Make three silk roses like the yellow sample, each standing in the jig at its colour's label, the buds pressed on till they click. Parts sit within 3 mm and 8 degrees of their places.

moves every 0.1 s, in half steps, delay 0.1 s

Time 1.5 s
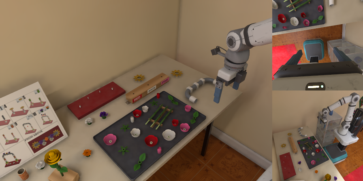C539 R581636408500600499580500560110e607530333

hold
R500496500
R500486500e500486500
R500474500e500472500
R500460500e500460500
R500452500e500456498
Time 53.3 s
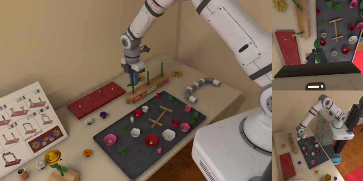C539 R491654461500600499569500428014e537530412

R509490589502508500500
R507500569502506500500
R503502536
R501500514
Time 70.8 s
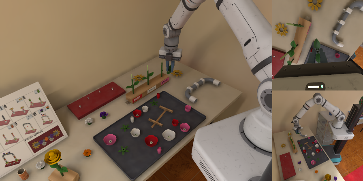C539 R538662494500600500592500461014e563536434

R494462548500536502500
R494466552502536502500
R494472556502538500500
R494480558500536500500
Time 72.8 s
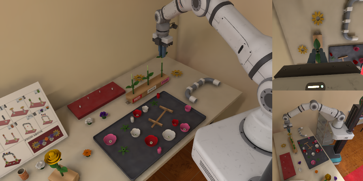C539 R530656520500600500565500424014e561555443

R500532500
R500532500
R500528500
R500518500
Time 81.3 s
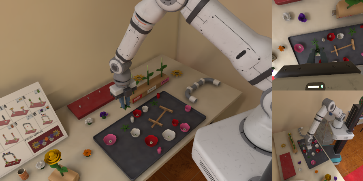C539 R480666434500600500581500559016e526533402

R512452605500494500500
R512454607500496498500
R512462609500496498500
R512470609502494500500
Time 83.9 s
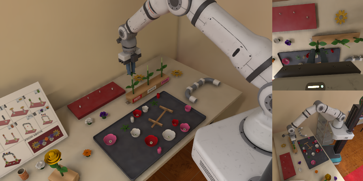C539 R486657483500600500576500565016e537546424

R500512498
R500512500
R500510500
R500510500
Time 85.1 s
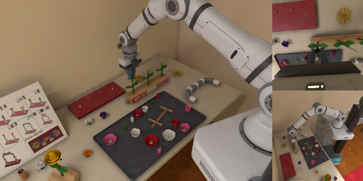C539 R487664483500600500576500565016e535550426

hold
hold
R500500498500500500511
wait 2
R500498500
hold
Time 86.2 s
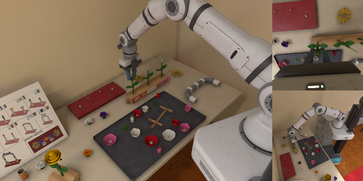C539 R487665483500600500576500565027e535551426

R500494500500500500503
R500466500
R500438494
R495438465500502500500
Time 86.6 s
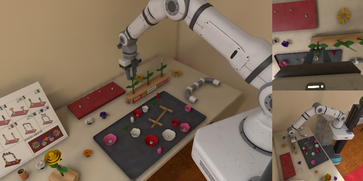C539 R486663483500600500576500565030e536549425

R489464435500506500500
R483506414500506500500
R483538408500508500500
R485560407498508500500
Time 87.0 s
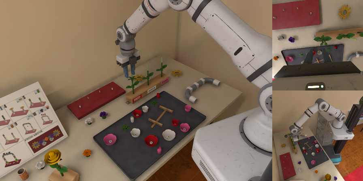C539 R484655472500600500578500563030e535539418

R483566408500508500500
R485568411500508500500
R485568411500508500500
R485568413498506500500
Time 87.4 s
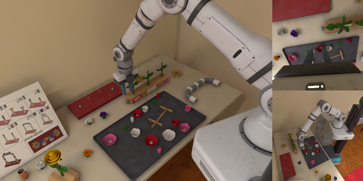C539 R481668453500600500581500558030e529540412

R485568413498506500500
R484570417500508500500
R486574423500508500500
R490570445
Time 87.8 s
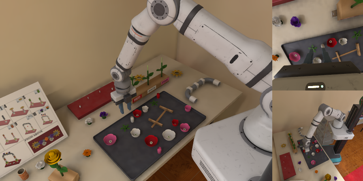C539 R478682435501600500584500554030e520546406

R496560470500502502500
R499534490500502502500
R500512498
hold
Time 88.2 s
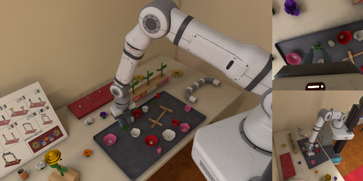C539 R477695427500600500586500551030e515554404

hold
R498512500500500500497
R498522498
R498526498
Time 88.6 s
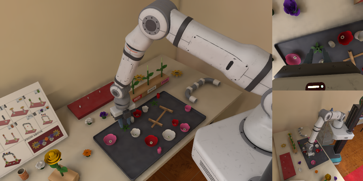C539 R477696427500600500586500551028e515555405

R498520500500500500497
hold
R500504500500500500497
R500500500
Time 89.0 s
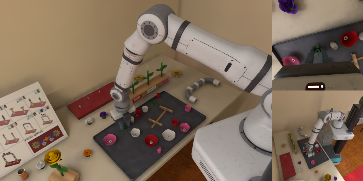C539 R477699427500600500586500551021e514558405

R500500500500500500497
hold
R500500500500500500497
hold
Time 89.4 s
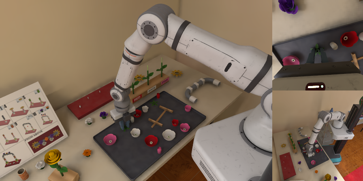C539 R477699427500600500586500551016e513558405

R500500500500500500497
hold
R500500500500500500497
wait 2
R502468502
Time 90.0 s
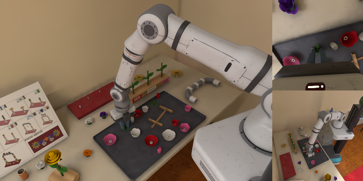C539 R477699427500600500586500551016e513558405

R504436506500498500500
R508412521500496500500
R515408537500496500500
R523416560500496500500
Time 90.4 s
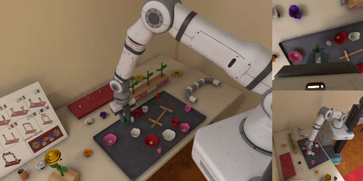C539 R478686430500600500585500553016e517550404

R530426575500494500500
R534434581500494500500
R534436585500494500500
R534438585500496498500
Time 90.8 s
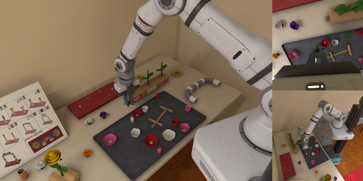C539 R484671445499600500583501556016e527539409

R534438585500496498500
R534440585500494498500
R535444587500494500500
R539456591500494500500
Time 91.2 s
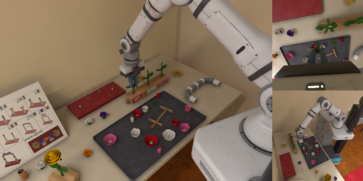C539 R490659463500600500580500559016e536535415

R539468597502494500500
R540484599
R540494601500496500500
R540502601500494500500
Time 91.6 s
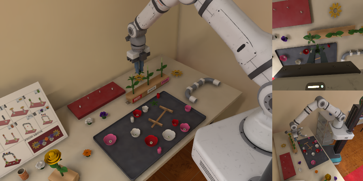C539 R498653483500600500578500562016e543537423

R539504597
R532504581502496498500
R525502560
R513502533
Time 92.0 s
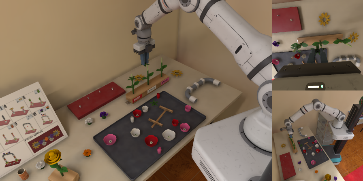C539 R506654501500600500576500565016e547547432

hold
hold
hold
hold
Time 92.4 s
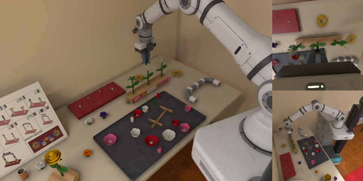C539 R507654504500600500576500565016e548550434

hold
R502500496
R507500492
R509500491
R509502491
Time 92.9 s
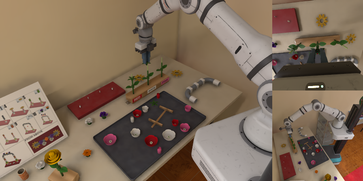C539 R507654503500600500576500565016e548549434

R504506494
R502508496
R502512498
R502512498
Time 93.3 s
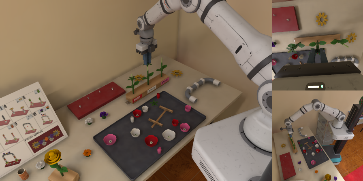C539 R508655502500600500576500565016e549548434

R500512498
R500512500
R500512500
R500512500
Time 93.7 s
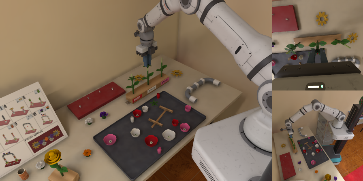C539 R508658502500600500576500565016e548550434

R500510500
R500510500
R500510500
R500512500
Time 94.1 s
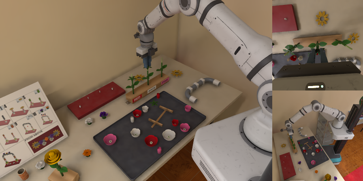C539 R508660502500600500576500565016e548551435

R500512500
R500512498
R500512498
R500512498
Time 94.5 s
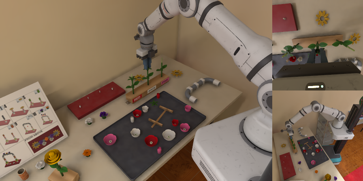C539 R508663502500600500576500565016e548552435

R500510500
R502506500
R502502500
hold
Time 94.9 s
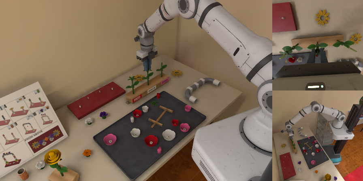C539 R508665502500600500576500565016e547553436

hold
R500500500500500500511
hold
hold
hold
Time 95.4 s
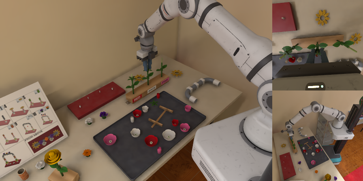C539 R509665502500600500576500565023e548553436

hold
hold
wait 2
R500470500500500500504
R500442496
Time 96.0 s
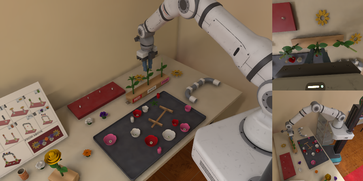C539 R509665502500600500576500565027e548553436

R506434472500510500500
R512460445500520500500
R513508431500528500500
R514552429500532502500
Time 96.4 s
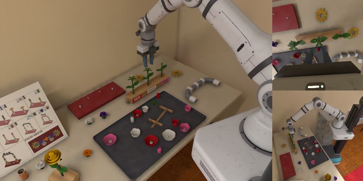C539 R510656493500600501583500555031e549541430

R513580435498534502500
R515584439498536500500
R515586441500536500500
R513586441500534500500
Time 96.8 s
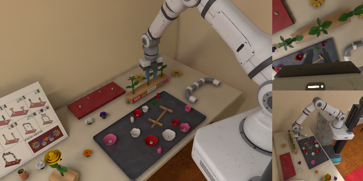C539 R513670481500600500593500536031e547542429

R510590447500534500500
R510590455500532500500
R506578468500524500500
R505560482500514500500
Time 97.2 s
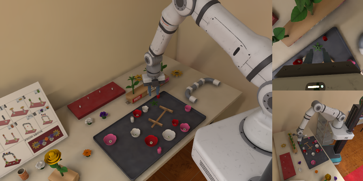C539 R515689471500600500599500513031e543549431

R500532494500506502500
R500512498
hold
hold
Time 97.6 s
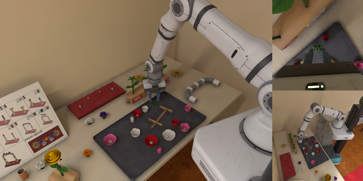C539 R516695470500600500600500509031e542555433

R498510500500500500497
R496522500
R498526500
R498520500500500500497
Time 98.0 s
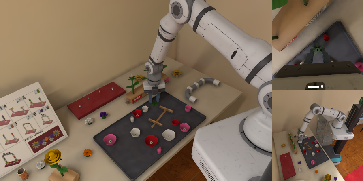C539 R515698469500600500600500509028e541556433

R500510500500500500497
R500502500500500500497
R500500500500500500497
R500500500500500500497
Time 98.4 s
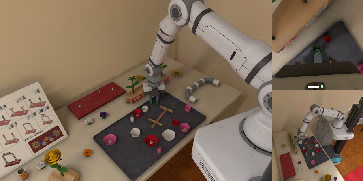C539 R515699470500600500600500509022e541559434

hold
R500500500500500500497
hold
R500500500500500500497
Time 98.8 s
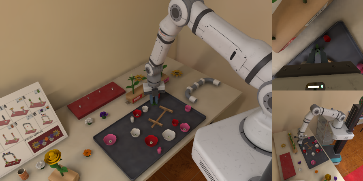C539 R515699470500600500600500509017e541559434

hold
R500500500500500500497
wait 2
R500468500500498500497
R500432500500492500500
R500402504500484500500
R503394508500478500500
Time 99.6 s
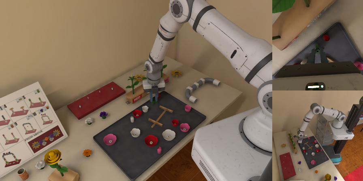C539 R515691470500600500599500512016e543549431

R508396529500476500500
R514404549500474500500
R519418572500474498500
R522430584500474498500
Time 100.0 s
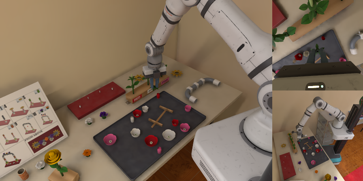C539 R516672475499600500596500527016e548539428

R523438590500474498500
R523442592500474500500
R525452596500474500500
R526462602500474500500
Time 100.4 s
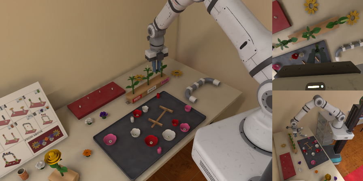C539 R521659493500600500589500545016e554539431

R526478604500474500500
R524490604500474500500
R521500588502482498500
R517504568502488498500
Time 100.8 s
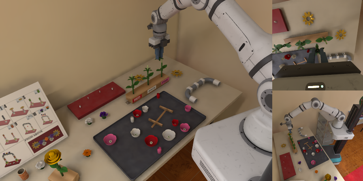C539 R526653514500600499579501561016e559550440

R509502537
hold
hold
hold
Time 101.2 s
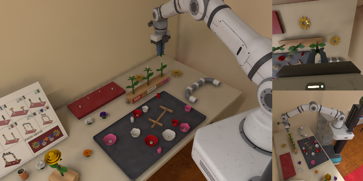C539 R528654524500600500576500565016e560559444

hold
hold
R502498496
R505500492
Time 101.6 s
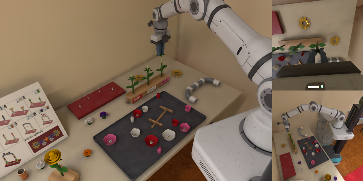C539 R528654523500600500576500565016e560559444

R507500490
R507502488
R507502490
R505506492
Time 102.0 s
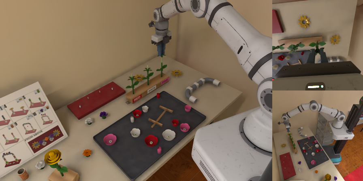C539 R529654522500600500576500565016e560557443

R502508496
R500512498
R500512498
R500512500
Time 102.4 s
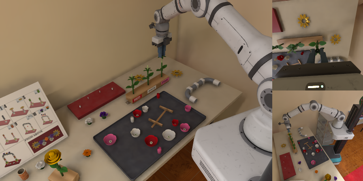C539 R530656521500600500576500565016e560556443

R500510500
R500512498
R502512498
R502512498
